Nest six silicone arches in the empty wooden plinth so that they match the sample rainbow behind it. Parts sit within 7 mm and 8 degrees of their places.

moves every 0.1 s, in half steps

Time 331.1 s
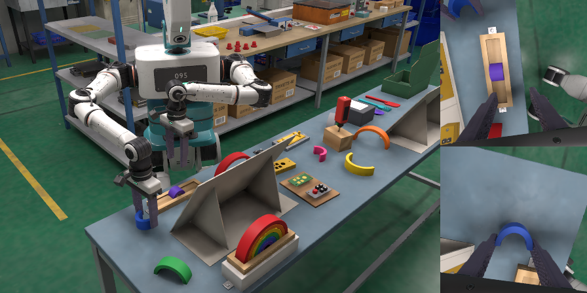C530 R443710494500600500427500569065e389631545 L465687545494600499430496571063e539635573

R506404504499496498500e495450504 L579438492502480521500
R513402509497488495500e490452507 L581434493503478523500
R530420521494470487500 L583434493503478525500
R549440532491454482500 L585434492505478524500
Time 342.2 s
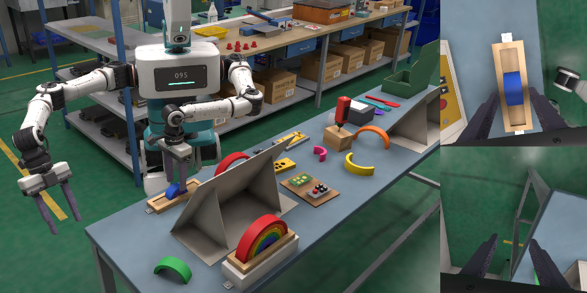C530 R393691464531591473567500575062e360630556 L464702532499600500432499573062e529642571

R519500502 L498438501
R513500500 L500444500
R504500500 L500458500
L500478500
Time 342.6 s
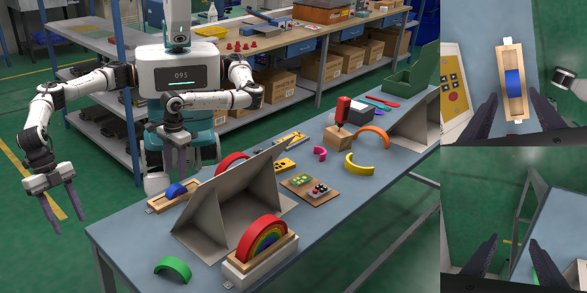C530 R396691464530591473567500574062e360630556 L463691532499600499432499573062e528636570

hold
hold
B500500501
B502500509
B505500525
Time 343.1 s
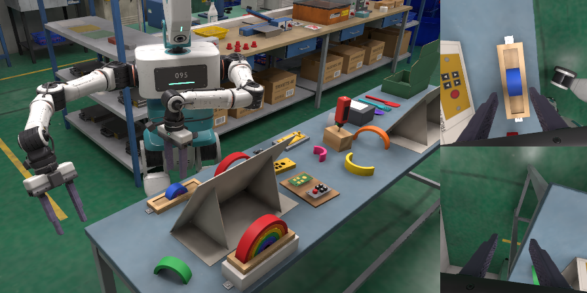C530 R399691462531591473565500576062e361630555 L466691532499600499430500572062e529636571

R504500498 B509500542
R505502497 L504502500 B512501555
R505500497 B513501563
R504500500 B513501565
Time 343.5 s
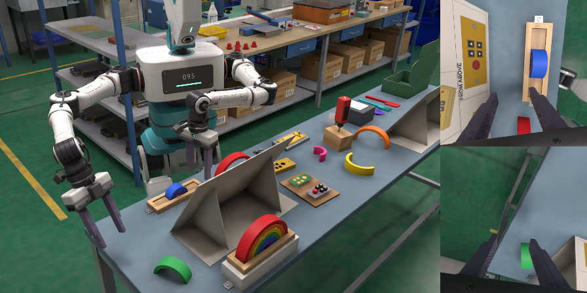C530 R434691450535591479551500586062e378630536 L487691530499600499419499559062e541636579

R501498502498500501500 B513501562
B511500553
B508500540
R497500499 B505500524
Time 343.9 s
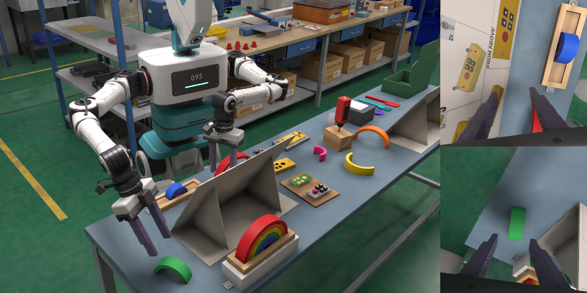C530 R464691445537591484538500592062e398630520 L505691532499600499411499546062e553636589

R496500500
R496500500 L497500499
hold
hold
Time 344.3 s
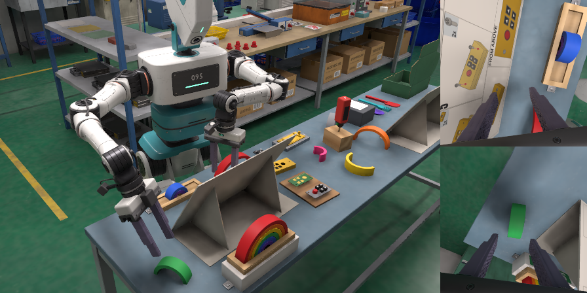C530 R464691444538591484538500593062e400630519 L505691532499600499411499546062e553636589

hold
hold
hold
R500514500
R501530502
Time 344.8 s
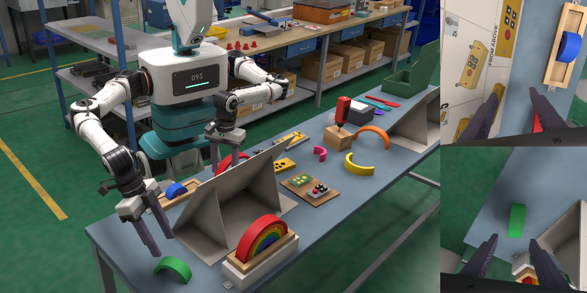C530 R465692444538591484538500593062e400631519 L506691532499600499411499546062e554636589

R499548503
R499560503
R501558502
R501548502500500500460
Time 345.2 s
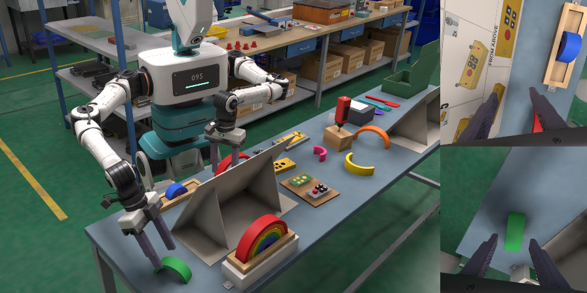C530 R465704445538591484538500593062e400635519 L506691532499600499411499546062e554636589

R501530502500500500460
R500514500500500500460
R500506500
hold
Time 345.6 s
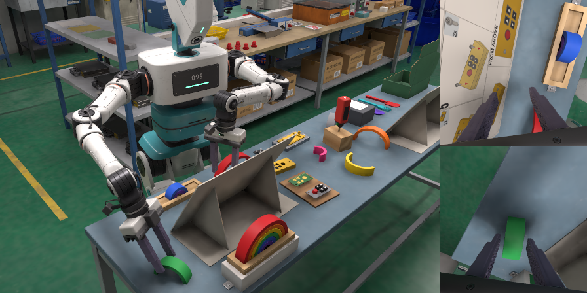C530 R465708445538591484538500593040e400637519 L506691532499600499411499546062e554636589

R500500500500500500479
hold
hold
hold
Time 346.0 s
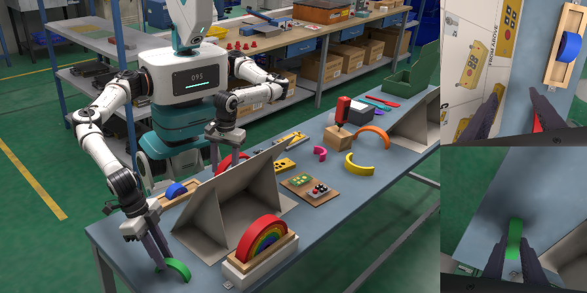C530 R465708445538591484538500593025e400637519 L506691532499600499411499546062e554636589

R500492500500500500492 L512496512500500500474
R500478500 L528492526500498500500
R500448500 L553486545
R500422500 L571480563500496500500
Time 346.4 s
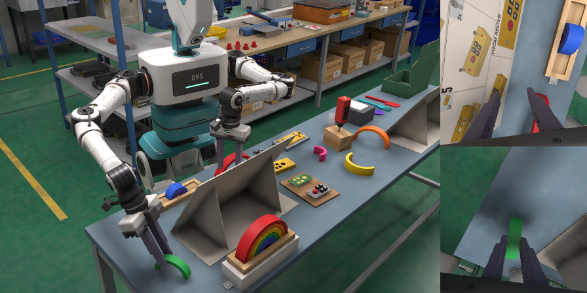C530 R465703445538591484538500593024e399635519 L512690537499600498411500545043e561636594

R494402505500498500500 L583478573e583488564
R484400512501494502500 L586478576503496501500
R459420525501486502500 L585476578503494501500
R435444541502478504500 L588478579
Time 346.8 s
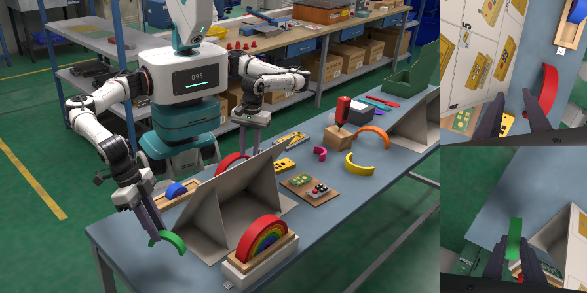C530 R460683448537592486533501594024e395627521 L530685553499600498409500542036e579635610

R416460555500470504500 L589478577504496498500
R408470563500466504500 L591482571504496498500
R419478571502464504500 L596494560502496499500
R441482580504464505500 L603504547502496499500
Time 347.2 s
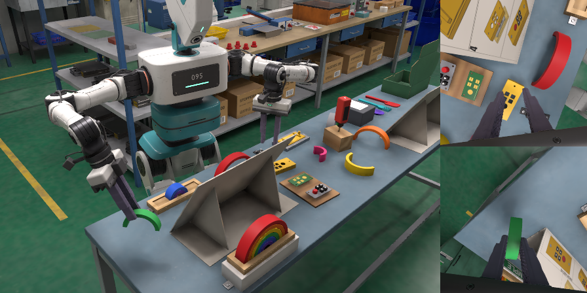C530 R442676461537593495510502600024e378626528 L550681568499600498408500539036e590635630

R477484594504464503500 L611512539502496499500
R507486606504464503500 L614518533502496499500
R527488614503464501500 L614520529502494499500e517484570
R536488618503464501500 L614520529502494499500e509482560
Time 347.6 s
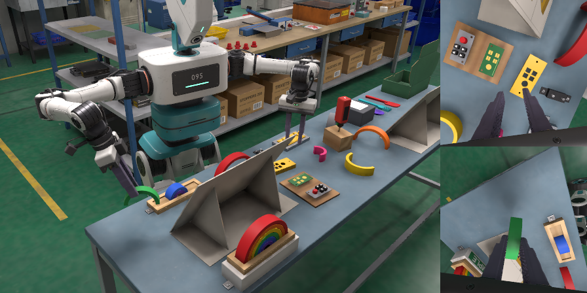C530 R441673483535594505483501599024e369627534 L575685576499600499407499536036e595635647

R539488619504464498500e483496515 L614518529e505498551
R540490618505464497500 L612522529501496497500e502508541
R539492617505464497500 L607520528501494497500e502502532
R538500613505464497500 L599516525
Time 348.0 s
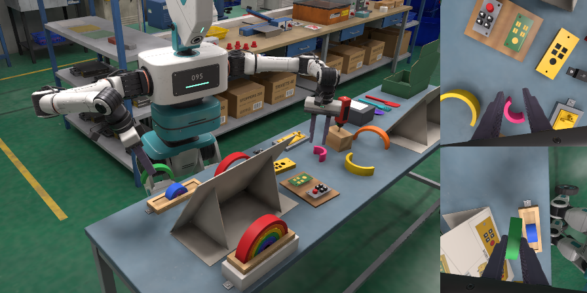C530 R449670509533593515458500591024e365627537 L599689582499600500405499533036e596635656

R540522599505466496500 L576512518499498498500
R540546581504466494500 L550508511499498498500
R533568557505472496500 L524504504
R524578535505480496500 L507502501
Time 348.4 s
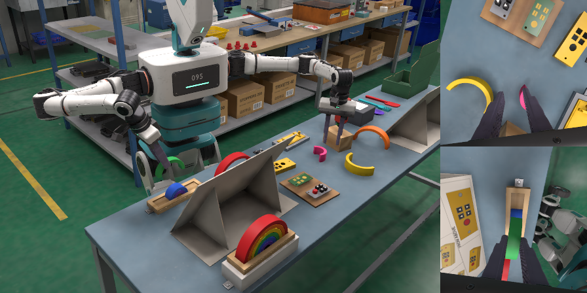C530 R457679526530592524438500578024e367629535 L611691585499600500405499531036e596636658

R513564518503490496500
R505540506
R501518502
hold
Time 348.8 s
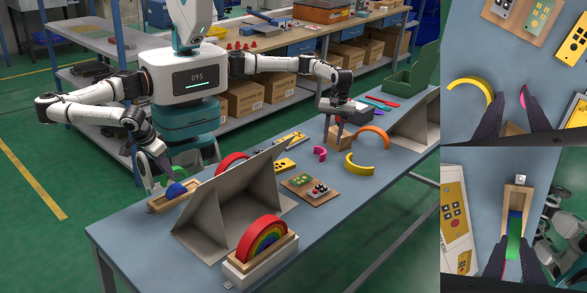C530 R459689528531591527434500575024e367631535 L611691585500600500405500531036e596636658

R500500500500498500500
hold
R500500500500500500500
hold
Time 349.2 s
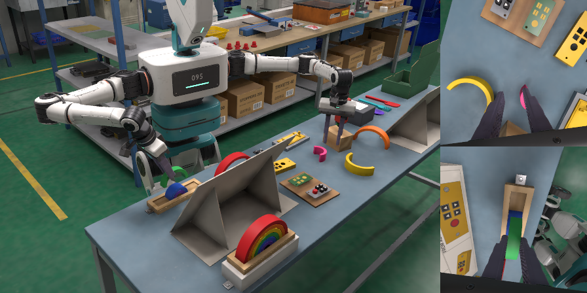C530 R459690528530591527434500575024e367631535 L611691585500600500405500531036e596636658

R503510501
R504522503
R506536504
R506546504
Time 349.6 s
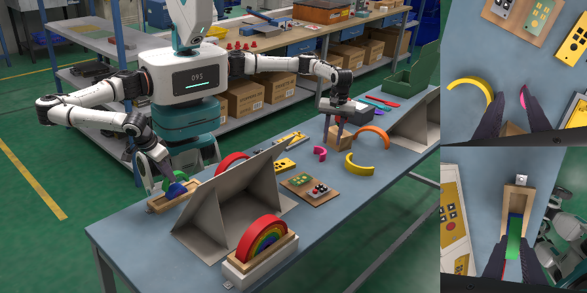C530 R460695529530591527434500575024e368632534 L611691585500600500405500531036e596636658

R503546501e504506498
R501540502e504502498
R502528499
R500520500
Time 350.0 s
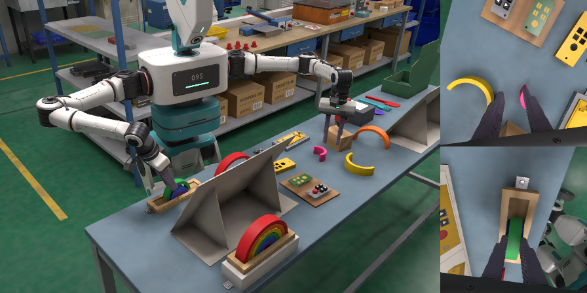C530 R460703529530591527434500575024e369634534 L611691585500600500405500531036e596636658

R499512498
R500506500
hold
hold
R500502500500500500538
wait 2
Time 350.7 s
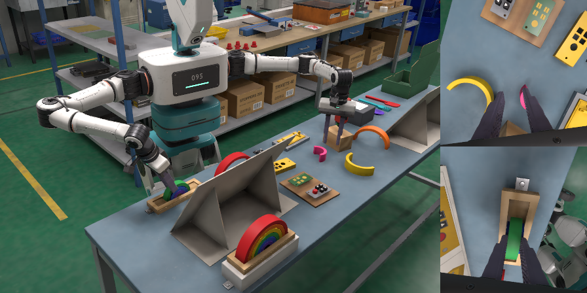C530 R460705529530591527434500575024e368634534 L611691585500600500405500531036e596636658

hold
hold
hold
hold
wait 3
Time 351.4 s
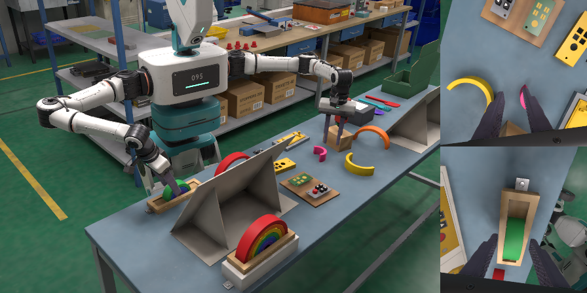C530 R460705529530591527434500575062e369634534 L611691585500600500405500531036e596636658

R500488500 L516500501
R500474500 L537500502
R500458500 L562504503
R500448500 L580512503
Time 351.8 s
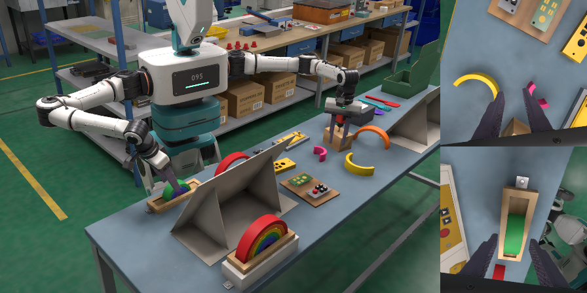C530 R460700529530591527434500575062e368633534 L619692585499600500405499531036e596636656

R500450500 L569528504
R500462500 L548544503501498497500
R500480500 L525546501
L507536501499500498500
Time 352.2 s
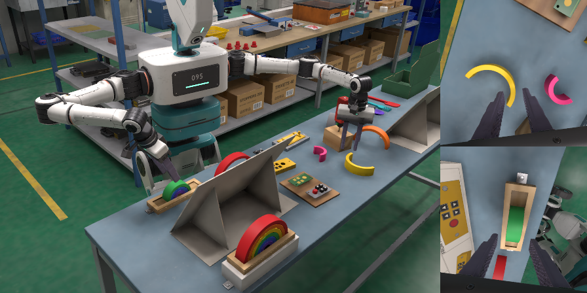C530 R460691529530591527434500575062e368631534 L630700586500600501405499531036e596638652

L501520502
hold
hold
R500500500
L499502498
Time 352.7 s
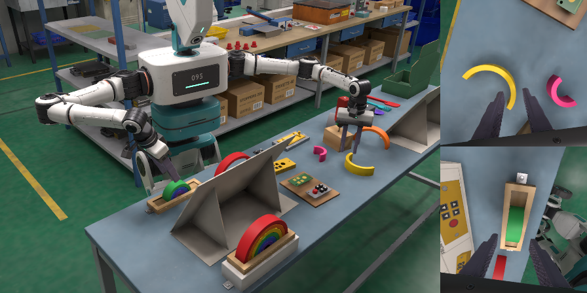C530 R460691529530591527434500575062e368631534 L630702586500600500405500531036e596639653

L501510497
L501520497
L501534497
L499546498
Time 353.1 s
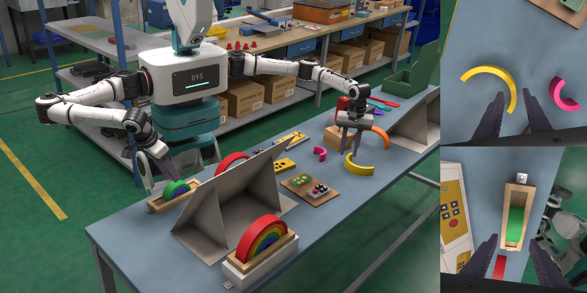C530 R460691529530591527434500575062e368631534 L630706586500600500405500531036e596641652

L499546498
L500536500500500500470
L500524500
L500514500
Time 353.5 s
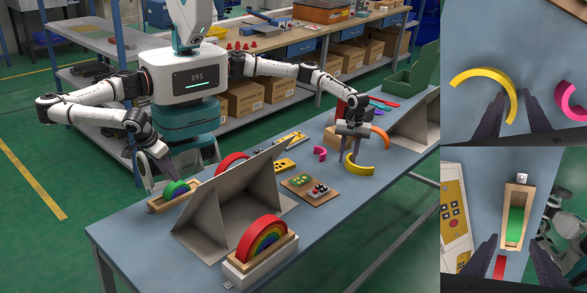C530 R460691529530591527434500575062e368631534 L630715586500600500405500531036e595644652

hold
hold
hold
hold
hold
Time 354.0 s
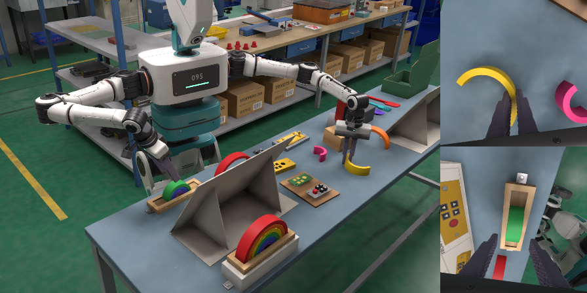C530 R460691529530591527434500575062e368631534 L630715586500600500405500531011e595644652

R517494507504510500500 L500492500
R537486517512522501500 L500480500e502488499
R563476529523536502500 L501454497e503474501
R586466538533550504500e548484470 L500430500
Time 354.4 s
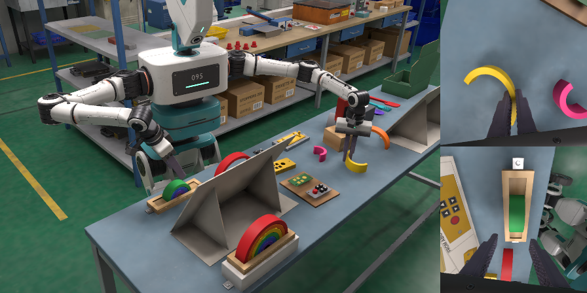C530 R468688532534589530446492584062e372631531 L630710585500600500405500531009e595641652

R600462545539558507500e559478466 L494410501
R606460548542560508500 L487404500499498503500
R607458550545560509500 L462418499497498508500
R609456549547558510500 L433438495495496513500
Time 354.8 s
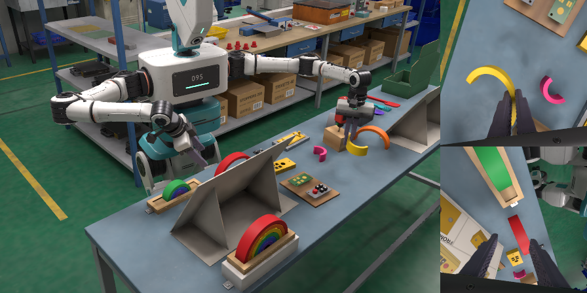C530 R490680543544581540488461591062e386626524 L626691585498600499405498530009e596635653

R609458549550556511500 L406460495495494518497
R608458547551554513500e569482482 L390472494493494521497
R606456548552552515500 L382478496494492523497
R606456548553550516500 L379478495494492525497
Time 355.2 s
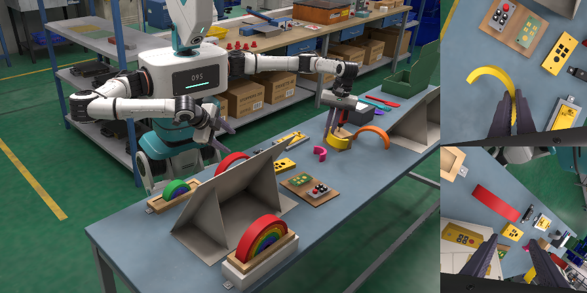C530 R514670553553569549527431567062e403622520 L603684584484599493404486526009e596635659

R603460545553546516500 L380478492493492526497
R595462540550542516500 L380478492493494526497
R573472531539530512500 L379478495494494525497e500500518
R547482519526520507500 L381478494494492525497e499498516
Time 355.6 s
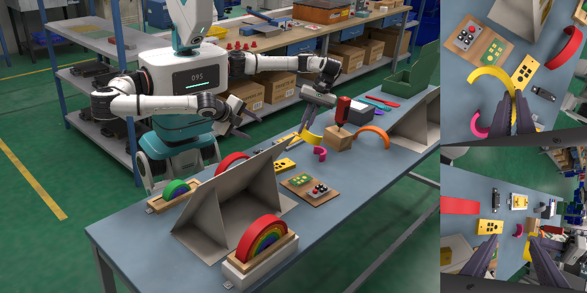C530 R534663562560558555552419529062e418620519 L578679583468594488407471522009e596636664

R521490507513510503500 L380476492493492526497
L380476492493494526497
R500500500 L386476494494494525497
L394478494495494522497
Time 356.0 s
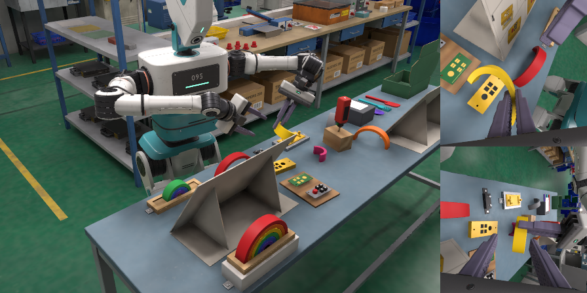C530 R537661563562556555554419522062e420620519 L552674582454587481412457519008e596636665

L421484494497496517500
L449490496497498513500
L474494497
hold
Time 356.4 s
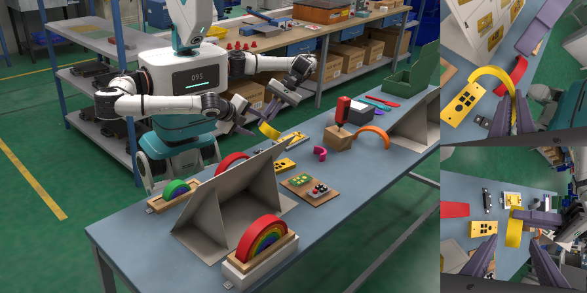C530 R537661563562556555554419522062e420620519 L540671581447582479415450517008e596637665

L498500501499500503500
L500500500
hold
R507506505
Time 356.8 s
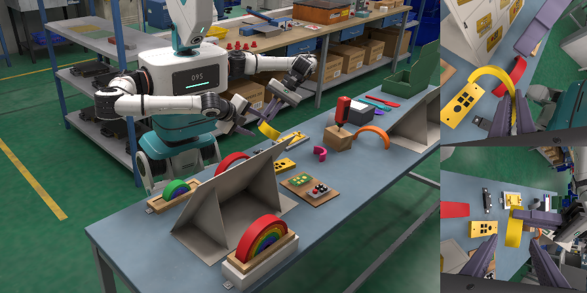C530 R537661563562556555554419522062e420620519 L540671581446581479416449518008e596637665

R515512513
R527522523
R534528528
R531528527
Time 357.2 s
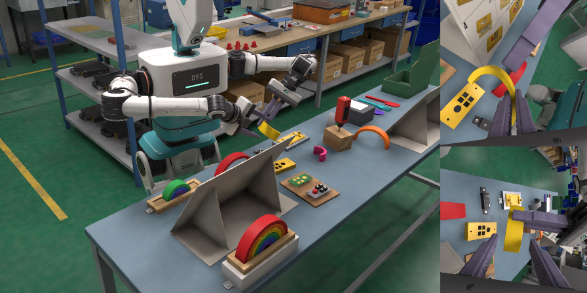C530 R542666568562556555554419522062e426621519 L540671581446581479416449518008e596637665

R524524522499500498460
R516514514499500498460
R508506507500500500460
R504502503
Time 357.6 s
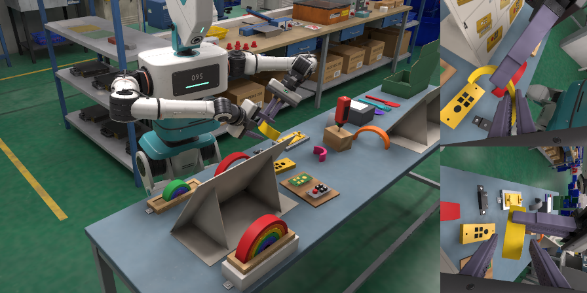C530 R546669571562556555553418522056e430623520 L540671581446581479416449518008e596637665

R500500500500500500463
hold
R500500500
hold
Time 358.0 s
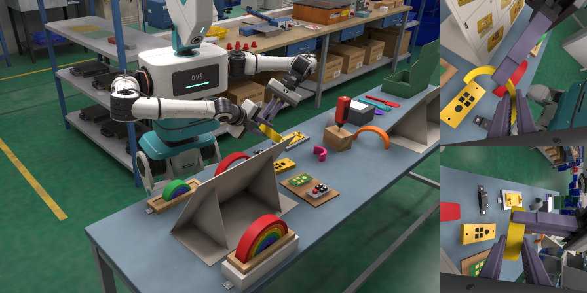C530 R546670571562556555554419522030e431622520 L540671581448582478415450517010e596637665

hold
hold
hold
hold
L498500501502502504524
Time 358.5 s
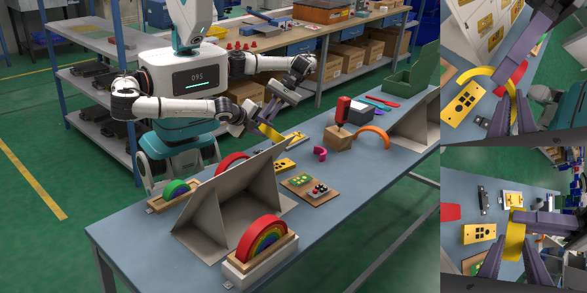C530 R546670571561557555555419522034e431622520 L540671581447582478415450517011e596637665

hold
hold
hold
hold
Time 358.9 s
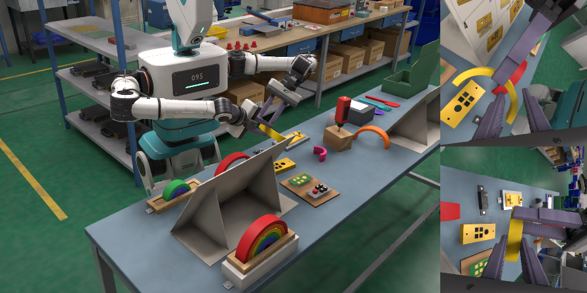C530 R546669571562556555554419522025e431623520 L540671581446582479416449517035e596637664

hold
R499500498501502502500 L507490501499498498500
R499500498502502504492 L518478505
R498498496 L529462510499498498500
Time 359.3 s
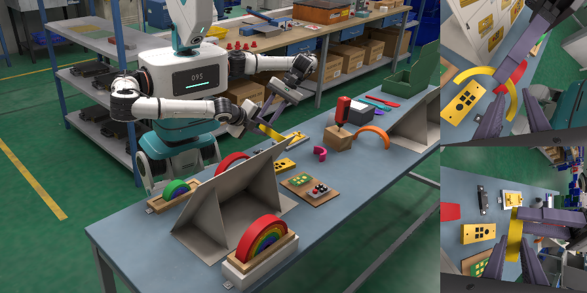C530 R546669571562556555555419521025e431622520 L542669581447582478415450517035e596637665

R493494495498500501500 L542454513501498497500
R471490485488494499500e491494500 L562462512502494495500e498480514
R446488477476484496500e460468500 L581478511505488491500
R419486471462472494500e444454503 L597500508506480486500
